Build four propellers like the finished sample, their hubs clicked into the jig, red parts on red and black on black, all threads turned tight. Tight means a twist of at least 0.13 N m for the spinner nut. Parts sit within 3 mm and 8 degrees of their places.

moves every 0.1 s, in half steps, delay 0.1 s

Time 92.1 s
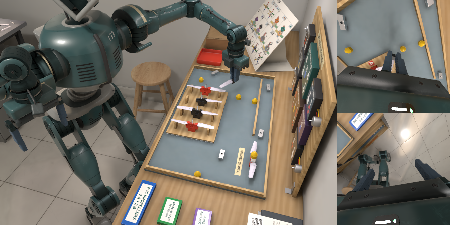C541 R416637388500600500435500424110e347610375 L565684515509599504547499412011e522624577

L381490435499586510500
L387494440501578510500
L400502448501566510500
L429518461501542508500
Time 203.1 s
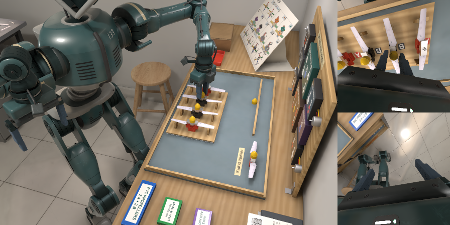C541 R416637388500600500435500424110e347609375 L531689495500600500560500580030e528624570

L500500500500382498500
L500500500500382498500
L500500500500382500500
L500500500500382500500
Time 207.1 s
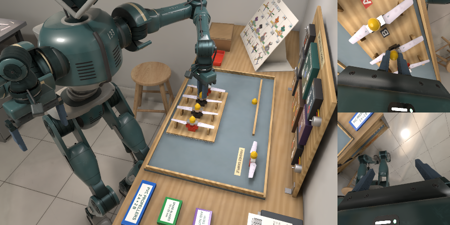C541 R416637388500600500435500424110e347609375 L531689495500600500459500591020e528624570

L500502500500618502500
L500502500500618502500
L500502500500618502500
L500502500500620500500e502494498
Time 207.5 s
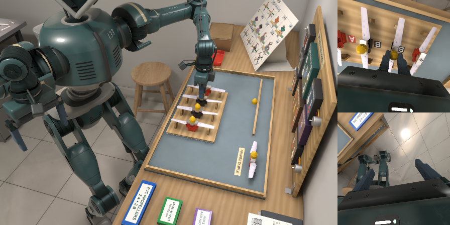C541 R416637388500600500435500424110e347609375 L531689495500600500542500591020e528625570

L500502500500620500500
L500502500500618502500
L500502500500592502500
L500502500500548500500
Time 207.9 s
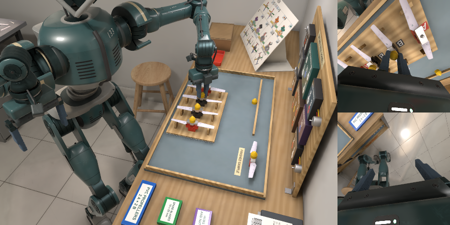C541 R416637388500600500435500424110e347609376 L531689495500600500595500530020e528624570

hold
hold
L500502500500500502510
hold
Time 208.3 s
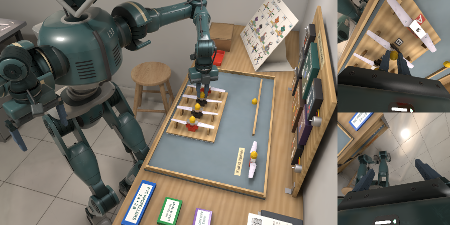C541 R416637388500600500435500424110e347609376 L531689495500600500598500518020e528624570

hold
hold
L500498500500492498500
L500498500500452498500
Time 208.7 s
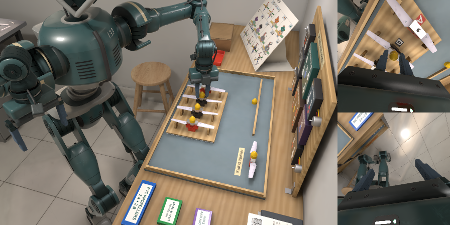C541 R416637388500600500435500424110e347609376 L531690495500600500598500518030e528624570

L500498500500408500500
L500500500500386500500
L500500500502382500500
L500500500502380500500
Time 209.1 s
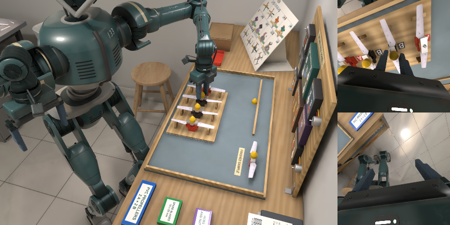C541 R416637388500600500435500424110e347609376 L531689495500600500568500573030e528624570

L502500500500380498500
L500502500500380498500
L500500500500380498500
L500500500500382500500
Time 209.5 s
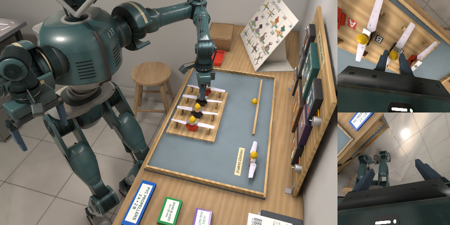C541 R416637388500600500435500424110e347609376 L531689495500600500488500599030e528625570

L500500500500382500500
L500500500500382500500
L500500500502380500500
L500500500502380500500e504496498
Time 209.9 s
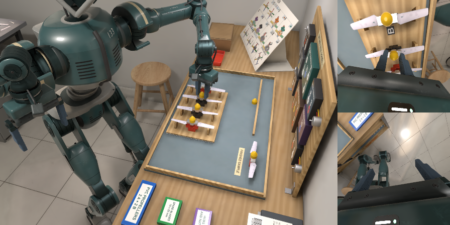C541 R416637388500600500435500424110e347609376 L531689495500600500418500557030e528625570

L500500500500380498500
L500500500500382498500
L500500500500382500500
L500500500500382500500
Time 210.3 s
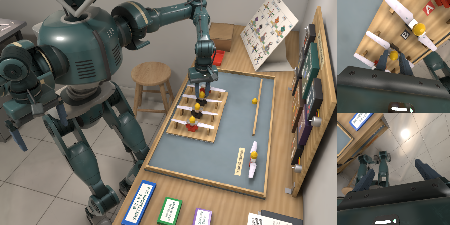C541 R416637388500600500435500424110e347608376 L531689495501600500403501475030e528625570

L500500500500380500500
L500500500500380498500
L500500500500380500500
L500500500500382500500
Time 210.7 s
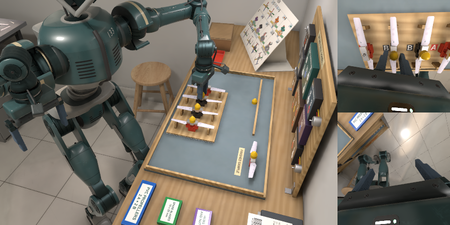C541 R416637388500600500435500424110e347608376 L531689495501600500456500410030e528625570

L500500500500390500470
L500500500502428500500
L500500500500472500500
hold
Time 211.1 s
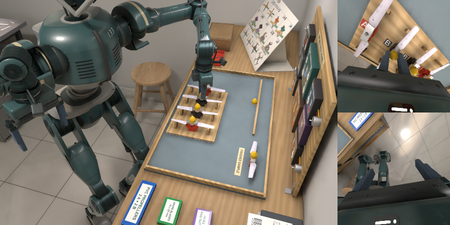C541 R416637388500600500435500424110e347608376 L531689495500600501518501402021e528625570

L500500500500508500500
L500500500500548500500e504494498
L500502500500592500500
L500502500500614500500
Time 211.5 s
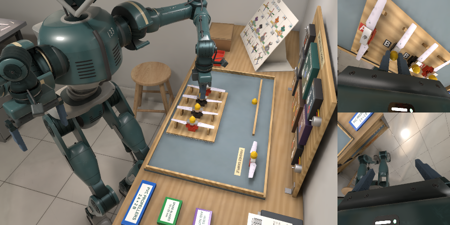C541 R416637388500600500435500424110e347608376 L531689495500600500496500400020e528625570

L500502500500618500500
L500502500500620502500
L500502500500620502500
L500502500500618502500
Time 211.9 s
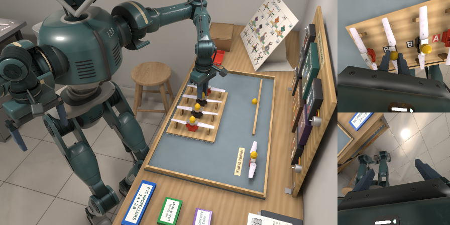C541 R416637388500600500435500424110e347608376 L531689495500600500422500437020e528625570

L500502500500618502500
L500502500500618502500
L500502500500620502500
L500502500500620502500
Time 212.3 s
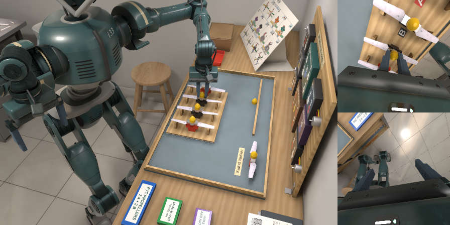C541 R416637388500600500435500424110e347608376 L531690495501600500401501517020e528625570

L500502500500620502500
Re500500502 L500502500500620502500e500492500
L500500500500618502500
L500500500500618502500
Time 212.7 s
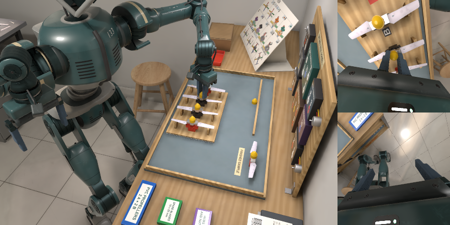C541 R416637388500600500435500424110e347608376 L531690495501600500440501580020e528624570

L500500500500620502500
L500502500500620502500
L500502500500620502500
L500500500500620502500
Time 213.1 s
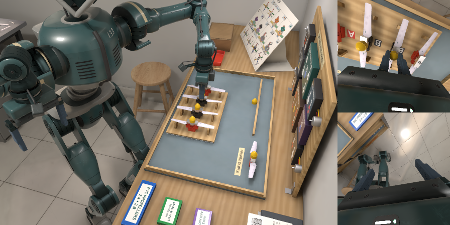C541 R416637388500600500435500424110e347608376 L531690495500600500531500595020e528624570

L500500500500620500500
L500500500500618500500
L500500500500610502500
L500500500500572502500
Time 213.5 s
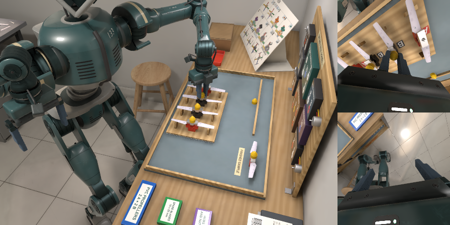C541 R416637388500600500435500424110e347608376 L531690495500600500592500539020e528625570

hold
hold
hold
L500500500500500500510
hold
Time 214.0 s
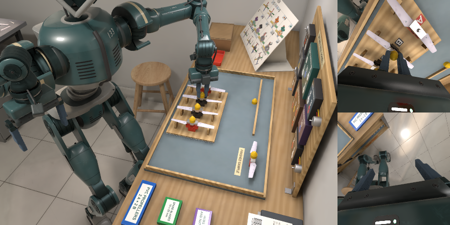C541 R416637388500600500435500424110e347608376 L531690495500600500598500518020e528625570

hold
hold
L500500500500474500500
L500500500500430500500
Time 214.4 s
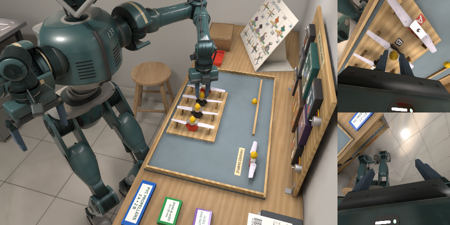C541 R416637388500600500435500424110e347608376 L531690495500600500598500518030e528625570

L500500500502396500500
L500500500502382500500
L500500500500380498500e504494500
L500500500500380498500
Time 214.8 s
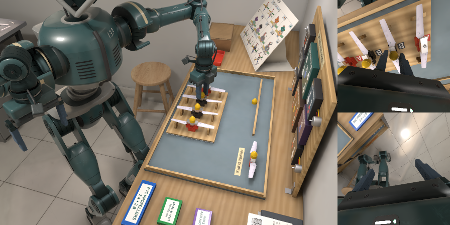C541 R416637388500600500435500424110e347608376 L531690495500600500568500573030e528625570

L500498500500382498500
L500500500500382500500
L500500500500382500500
L500500500500380500500
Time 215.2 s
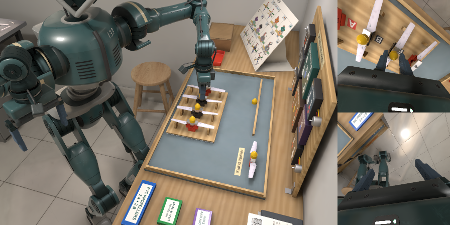C541 R416637388500600500435500424110e347608376 L531690495500600500489500599030e528624570

L500500500500380500500
L500500500500380498500
L502500500502380498500
L500502500502382500500
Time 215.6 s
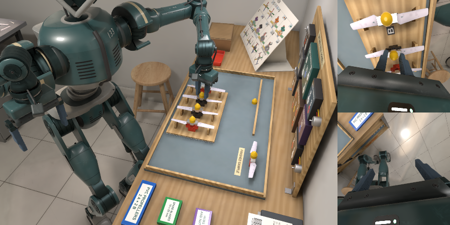C541 R416637388500600500435500424110e347608376 L531689495500600500424500565030e528625570

L500500500500382500500
L500500500500380500500
L500500500500380500500
L500500500500382498500e504494500
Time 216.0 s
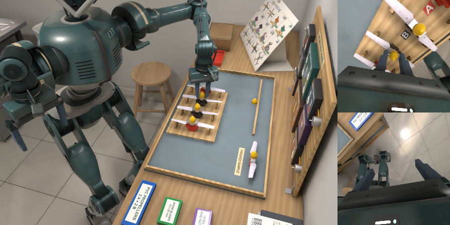C541 R416637388500600500435500424110e347608376 L531690495500600500403500475030e528625570

L500500500500382498500
L500498500500380498500
L500500500500380500500
L500500500500380500500
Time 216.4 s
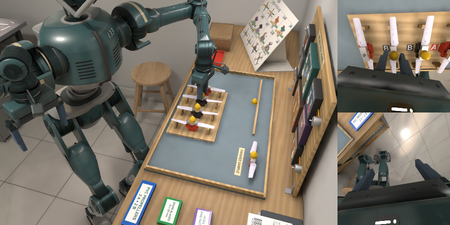C541 R416637388500600500435500424110e347608376 L531689495501600500455500410030e528624570

L500500500500406500470
L500500500500452500500
hold
hold
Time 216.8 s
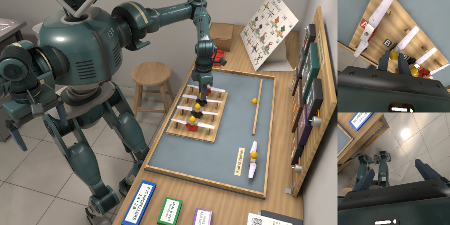C541 R416637388500600500435500424110e347608376 L531689495500600500518500402021e528625570

hold
hold
L500502500500526500500
L500502500500570500500
L500502500500604500500
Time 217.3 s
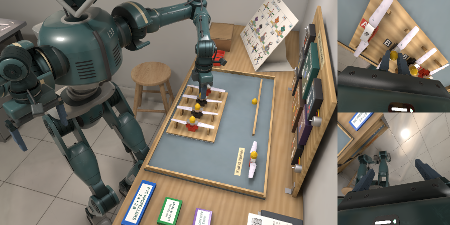C541 R416637388500600500435500424110e347608376 L531689495500600500512500401020e528625570

L500502500500618500500
L500502500500620502500
L500502500500618502500
L500502500500618500500
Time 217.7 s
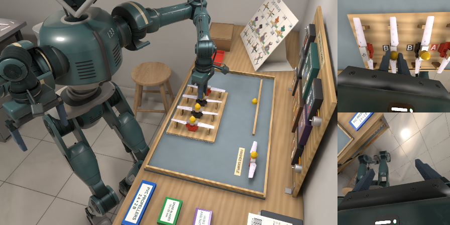C541 R416637388500600500435500424110e347608376 L531689495500600500438500422020e528625570

L500502500500618500500e502496500
L500502500500618502500
L500502500500618502500
L500502500500618502500
